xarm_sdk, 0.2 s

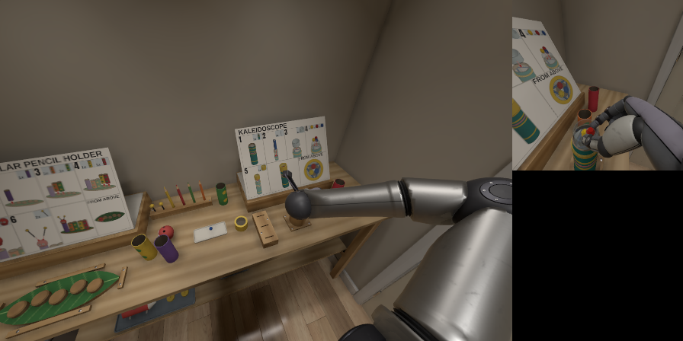R 472 -327 188, 68 -7 -73, -11 -99 0, 5, tips 13 27 104, 13 52 105, 6 37 56, -9 35 49. Base. Head -19 39. Camera 131 -30 639, 73 -25 -64, -32 -95 0
arm.set_servo_cartesian([471.8, -326.8, 187.6, -179.9, -43.4, -6.3])
arm.set_gripper_position(48)
arm.move_thumb(12.8, 27.2, 104.3)
arm.move_index(13.1, 52.0, 105.2)
arm.move_middle(5.8, 36.8, 55.8)
arm.move_ring(-8.7, 35.1, 49.3)
base.move(0.0, 0.0, 0.0)
head.move(-18.8, 39.4)

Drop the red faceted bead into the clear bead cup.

arm.set_servo_cartesian([471.8, -326.8, 187.7, -179.9, -43.4, -6.3])
arm.set_gripper_position(91)
arm.move_thumb(12.9, 25.0, 104.4)
arm.move_index(13.1, 54.7, 105.3)
arm.move_middle(5.8, 36.8, 55.9)
arm.move_ring(-8.7, 35.1, 49.8)
base.move(0.0, -0.1, 0.0)
